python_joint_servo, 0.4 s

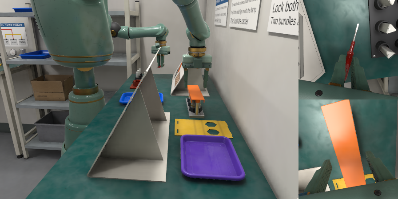R joints 76 61 -113 95 -120 63 -41, 396 -380 107, 1 0 -100, 89 -46 1, 66. L joints 37 9 -34 67 63 -115 102, 496 161 87, -1 1 -100, -62 79 1, 12. Torso joints 466. Base. Camera -124 -1131 360, 36 87 -33, 92 -39 -1
right.servo_j([1.331, 1.072, -1.966, 1.654, -2.102, 1.105, -0.708])
right.gripper.move(0.066)
left.servo_j([0.650, 0.161, -0.590, 1.168, 1.096, -1.999, 1.783])
left.gripper.move(0.012)
torso.move(0.466)
base.move(0.000, 0.000, 0.000)

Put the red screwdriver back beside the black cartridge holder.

right.servo_j([1.350, 1.085, -1.965, 1.675, -2.102, 1.131, -0.717])
left.servo_j([0.658, 0.119, -0.646, 0.929, 0.955, -1.698, 1.636])
left.gripper.move(0.000)
